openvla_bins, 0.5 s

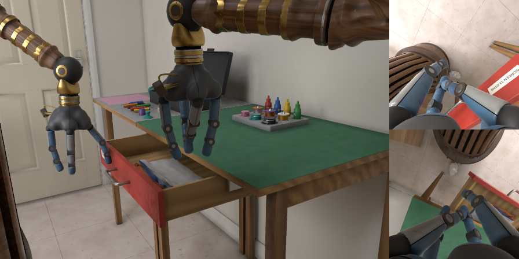R -6 37 750, 3 97 26, -26 -24 93, 0, tips 0 27 162, 32 6 189, -1 35 190, -32 4 190. L -385 101 1067, -4 98 22, -33 -22 92, 0, tips 0 -27 161, 32 -5 189, -1 -35 190, -112 0 178. Base. Camera 1134, -3 -97 -26

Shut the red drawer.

128 128 128 128 128 128 0 128 128 128 128 128 128 128 128 128 128 128 128 172 138 153 145 136 99 0 128 128 128 128 128 128 128 128 128 134 131 131 128 128 128
